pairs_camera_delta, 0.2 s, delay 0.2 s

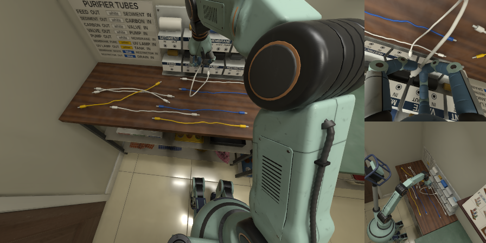R 82 -281 600, 12 24 96, -94 -30 19, 7, tips 0 -25 131, 5 -1 132, -6 -1 132. Base. Head 6 60. Camera 565, 0 -50 -87

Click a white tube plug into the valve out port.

position x=-14 y=-37 z=+22 rotation rx=-0.2 ry=-11.4 rz=-18.5 grip=+12 thumb thumb_x=+0 thumb_y=+11 thumb_z=-5 index index_x=-22 index_y=-9 index_z=-23 middle middle_x=+23 middle_y=-10 middle_z=-23 | base forward=+0 left=+0 turn_left=+0.0 | head pan=+0.0 tilt=-0.1
